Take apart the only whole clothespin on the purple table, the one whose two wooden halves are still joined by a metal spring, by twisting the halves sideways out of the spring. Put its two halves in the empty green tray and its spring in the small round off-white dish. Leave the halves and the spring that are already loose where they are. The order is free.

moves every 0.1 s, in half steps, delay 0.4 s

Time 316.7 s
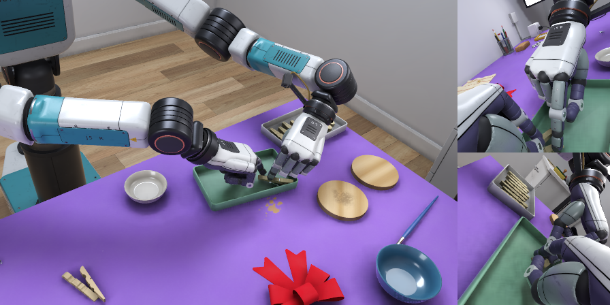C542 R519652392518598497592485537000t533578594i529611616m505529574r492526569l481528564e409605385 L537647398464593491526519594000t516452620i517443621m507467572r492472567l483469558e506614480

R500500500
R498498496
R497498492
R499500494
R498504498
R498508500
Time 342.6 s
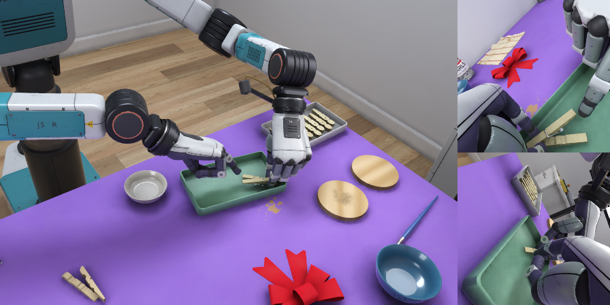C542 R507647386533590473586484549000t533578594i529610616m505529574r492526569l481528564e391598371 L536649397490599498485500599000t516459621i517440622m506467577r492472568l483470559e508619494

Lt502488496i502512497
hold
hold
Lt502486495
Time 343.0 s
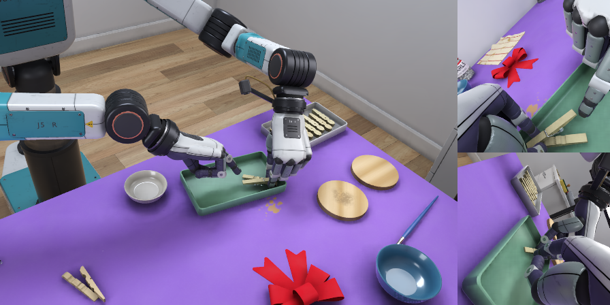C542 R507647386533590473586484549000t533578594i529610616m505529574r492526569l481528564e391598371 L536649397490599498485500599000t516459621i516440622m507468572r492472565l483469557e508619494

hold
R496500502500500498500 L500496502
R490502501 L500494502
R484502501500500498500 L496492502500498500500
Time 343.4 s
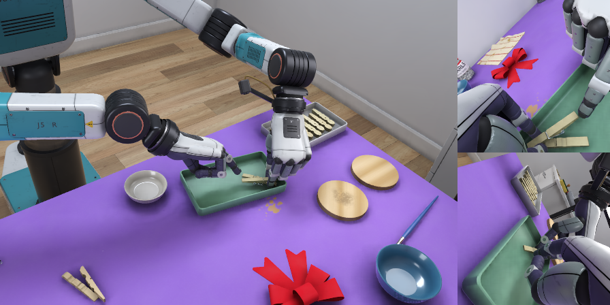C542 R507647386533590473586484549000t533578594i529610616m505529574r492526569l481528564e391598371 L536649397490599498485500599000t515460621i517441622m507468570r492472564l483469557e508619494

R484502503 L488494501500494500500
R484502501500500498500 L482496504500492500500
R484502501502500496500e483500492 L480496504500492500500t503486494i500510497
R482502502 L480498504500490500500
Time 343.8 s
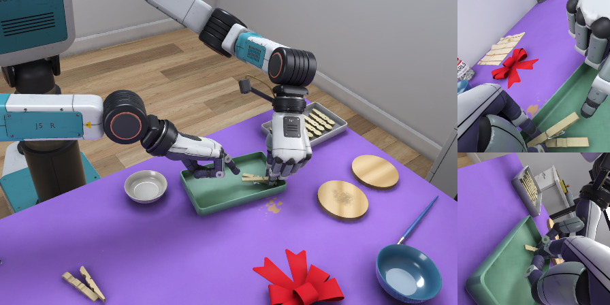C542 R506647386534590473586483549000t533578594i529610616m505529574r492526569l481528564e390599371 L536648397490599498485500599000t515460622i517441622m507468570r492472564l483469557e508619494

R482502502500500498500 L480500504500490500500
R486502501 L480502504500492500500
L482502504500492500500
L484504503500492500500
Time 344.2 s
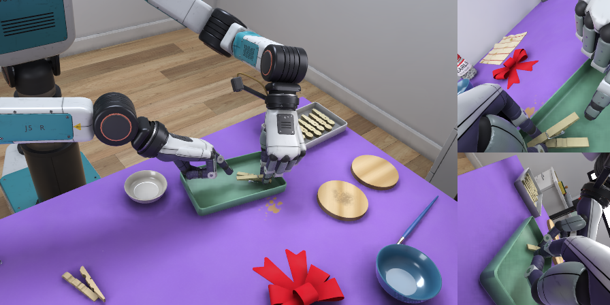C542 R503648386535590473585481549000t533578594i529610616m505529574r492526569l481528564e386600369 L533648397490599498481500598000t515460622i517441622m507468570r492472564l483469557e508620496

L492504501
L498502500
hold
hold
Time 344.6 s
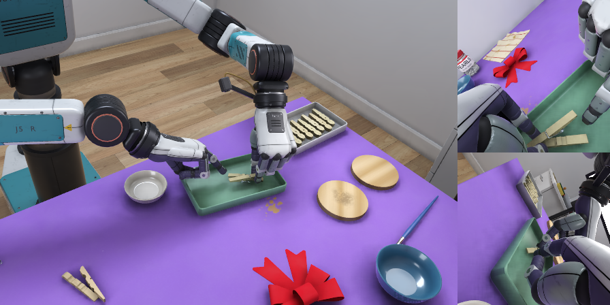C542 R500648386536589473585480548000t533578594i529610616m505529574r492526569l481528564e383600368 L528648398490599497473500596000t516460622i516441622m507468570r492472564l483469557e507622499

hold
hold
hold
hold
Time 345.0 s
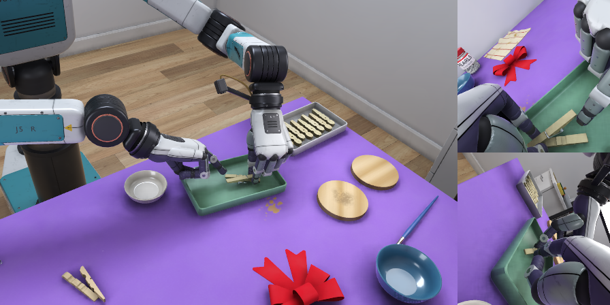C542 R500648386536589473585480548000t533578594i529610616m505529574r492526569l481528564e384600368 L527649398490599497471500596000t516460622i516441622m507468570r492472564l483469557e507623499

hold
R502508496502496500500
R507516491506494501500
R509518491504496500500
R510516499
R512512503
R514506503 Lt503485493
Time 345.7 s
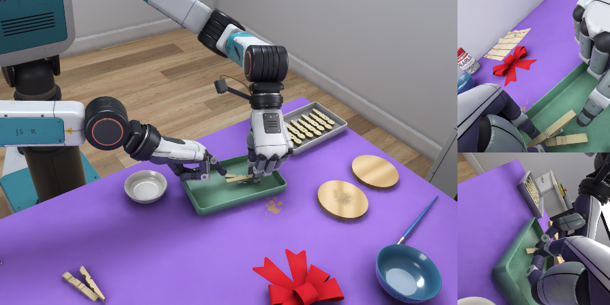C542 R500650385536590475584480550000t533578594i529610616m505529574r492526569l481528564e384600369 L527649398490599497471500596000t516460622i516440622m507468570r492472564l483469557e507623499

R512502501
R508500501
R506500503
R506500501
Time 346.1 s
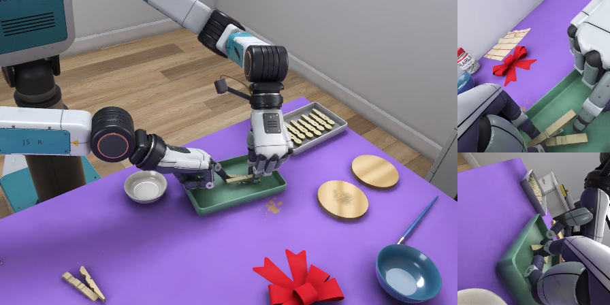C542 R503653385537590477584479551000t533578594i529610616m505529574r492526569l481528564e386602370 L527649398490599497471500596000t516460622i516440622m507468570r492472564l483469557e507623499

hold
hold
hold
R502498500i501501499
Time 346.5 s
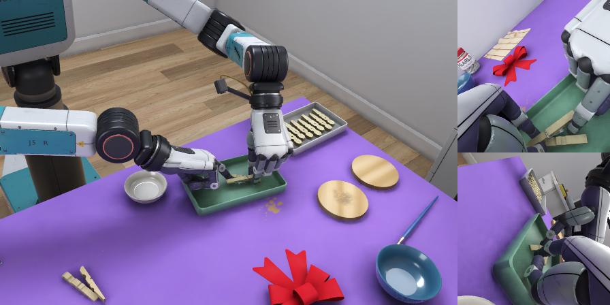C542 R505653385537590477584479551000t533578594i528610616m505529574r492526569l481528564e388602371 L527649398490599497471500596000t516459621i516440622m507468570r492472564l483469557e507623499

R504498500
R506498503i501500499
hold
hold
R502500500i500502500
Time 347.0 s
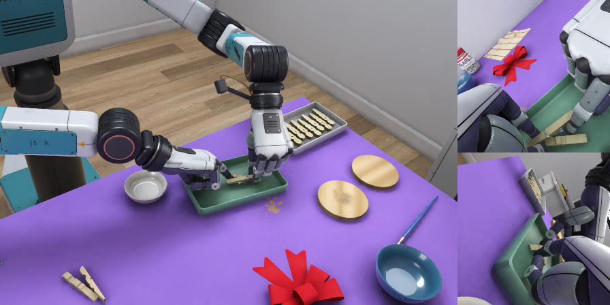C542 R505653385537590477584479551000t533578594i529610616m505529574r492526569l481528564e389602371 L528649398490599497471500596000t516459621i516440622m507468570r492472564l483469557e507623499

Ri500503499
Ri500502500
Lt503490496i501508498
Lt501497499i500503500r500500499
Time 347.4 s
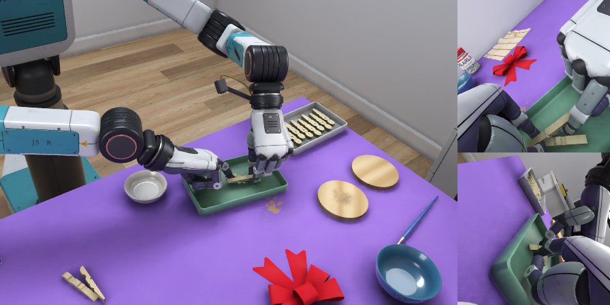C542 R506653385537590477584479550000t533578594i529609615m505529574r492526569l481528564e389602371 L528649398490599497471500596000t515459621i516440622m507468570r492472564l483469557e507623499

R500500500500500500500 Lt500501500i500501500r500501500l501500500
Ri500502499 Li500499500r499500500l499500500
Lt501501500r500500499l499500500
Li500499500r500499500l500500501
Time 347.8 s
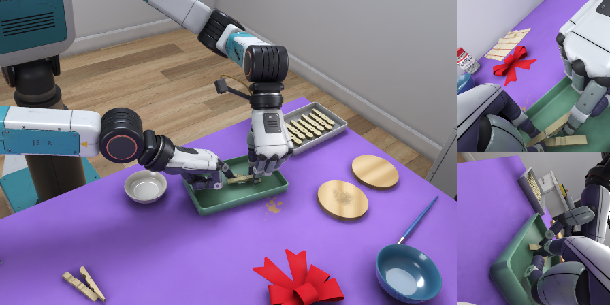C542 R506653385537590477584479551000t533578594i529609616m505529574r492526569l481528564e389602371 L528649398490599497471500596000t515459621i516439622m507468570r492472564l483469557e507622499

Lt501503500i500497501l501500500
Lt501509500i499494501m500500504r500500503l501500504
Lt500511500m500499507r500499506l501501506
Lt500507500i500498500m499497512l500500506
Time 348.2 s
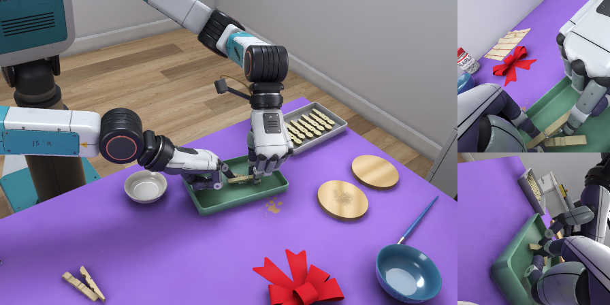C542 R506653385537590477584479551000t533578594i529610616m505529574r492526569l481528564e389602371 L528649398490599497471500596000t515461621i516438622m507468570r491472564l482469556e507623499

Li500501500m499498509l500499508
Li500502500m499498506r500499503l500499507
L500500502502500502500m500499503r500499503l500499505
Ri500499500 L504500500503506508500m500499503r499499503
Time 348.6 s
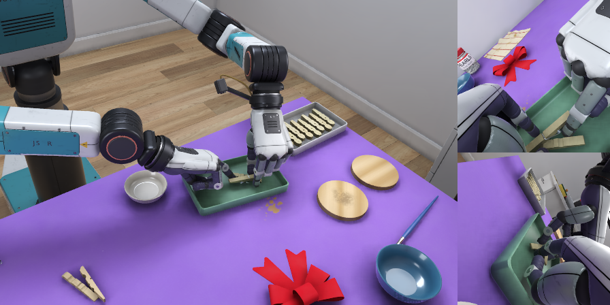C542 R506653385537590477584479551000t533578594i529611615m505529574r492526569l481528564e389602371 L527649398490599497471500596003t516468621i515433623m507467574r492471567l482469559e507623499

L508500499503512516500m500499504r499499503l500499502
L508502497502514518500r499499503l500499502
L508502499504514518500l500499502
Ri500499501 L508500499504514520500r500500502
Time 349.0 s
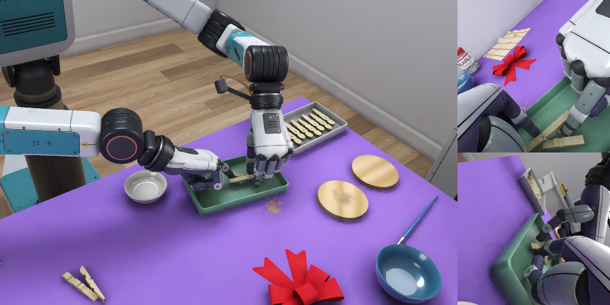C542 R506653385537590477584479551000t533578594i529611615m505529574r492526569l481528564e390602371 L527649398490599497471499596007t515471621i515434623m506465583r492470573l482469567e507622499

L508502499502514518500l501500501
L506502499501508510500l501500501
L502502500
L500502502502500500500
